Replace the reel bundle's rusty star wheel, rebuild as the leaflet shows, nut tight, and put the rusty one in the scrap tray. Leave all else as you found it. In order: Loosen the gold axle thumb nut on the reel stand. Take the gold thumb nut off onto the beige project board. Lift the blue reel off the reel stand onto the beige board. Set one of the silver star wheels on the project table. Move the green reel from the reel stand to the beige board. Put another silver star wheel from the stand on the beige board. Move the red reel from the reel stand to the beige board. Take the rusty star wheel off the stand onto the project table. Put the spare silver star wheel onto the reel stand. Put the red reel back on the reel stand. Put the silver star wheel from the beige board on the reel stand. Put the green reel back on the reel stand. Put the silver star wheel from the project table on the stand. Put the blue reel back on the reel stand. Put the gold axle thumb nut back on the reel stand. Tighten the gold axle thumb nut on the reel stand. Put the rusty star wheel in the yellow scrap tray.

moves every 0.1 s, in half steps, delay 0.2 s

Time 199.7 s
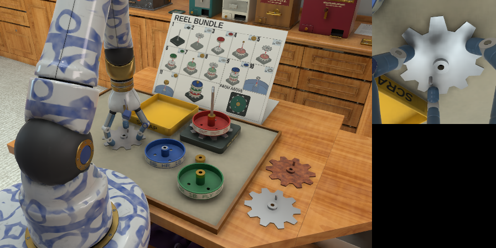C532 R459637456499600501404499527076t500465646i545525647m454525647e465511406

R500500500t500509497i486493498m514493498
R500496500t500510497i485492498m516492498
R500486500i484492498
R502472499
R504448499
R511422501500502500500
R537406503500506500500
R566400502500508500500
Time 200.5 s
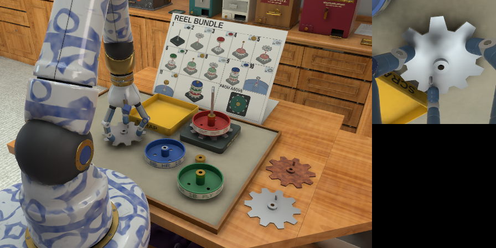C532 R459631456500600501404499527076t500465646i545525647m455525647e465508402

R590408505500510500500
R602418505498510501500
R611428504498512501500
R613432505500514500500
R615436505500514500500
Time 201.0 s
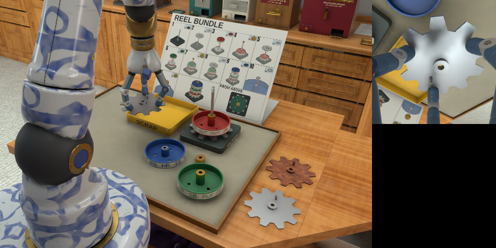C532 R477608457500600501406499534076t500465646i545525647m455525647e467501389

R615438505499512498500
R616448507499512498500
R613462505499514498500
R592492504500512500500
R564520503500508500500
